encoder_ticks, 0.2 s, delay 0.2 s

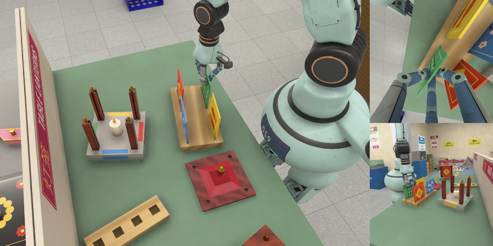R joints 51 20 136 12 21 -50, 204 -261 922, 0 0 -100, 98 -20 0, 6, tips 0 -11 147, 10 7 147, -8 6 148. Torso joints 308. Base. Camera 540 428 1630, -22 -58 -78, -94 35 1
2624,2278,3596,2182,2285,1477,6,0,-11,147,10,7,147,-8,6,148,308,0,0,2048

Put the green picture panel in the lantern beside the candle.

2624,2271,3596,2179,2291,1480,3,0,-12,146,5,3,147,-9,5,146,308,0,0,2048
